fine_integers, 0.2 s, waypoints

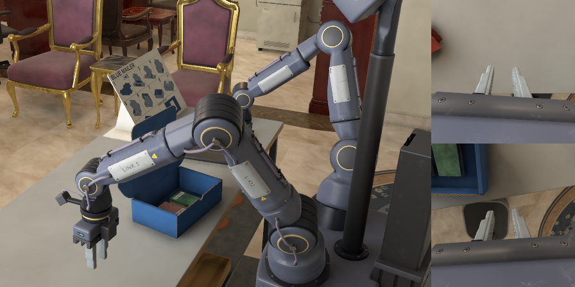R 421 -174 138, 6 1 -100, 11 -99 0, 30. L 445 442 138, 7 1 -100, 11 -99 0, 30. Base. Camera -312 1180 945, 46 -77 -44, -85 -52 2
42119,-17412,13844,-31273,-1657,-1012,2993,44535,44172,13820,-31299,-1671,-1047,3013,0,0,0

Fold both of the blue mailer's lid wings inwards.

44057,-18060,14552,-30945,-2238,-1372,1093,45934,41482,14415,-31602,-735,-1410,13,1,13,-2
